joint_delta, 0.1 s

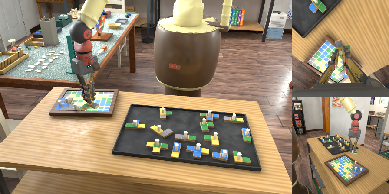R joints 18 45 23 73 1 39 92, 680 -209 108, 0 1 -100, 94 -35 0, 11. Torso joints 383. Camera 1436 409 668, -78 -37 -51, -43 90 0

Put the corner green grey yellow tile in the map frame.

R517494504506495492582489
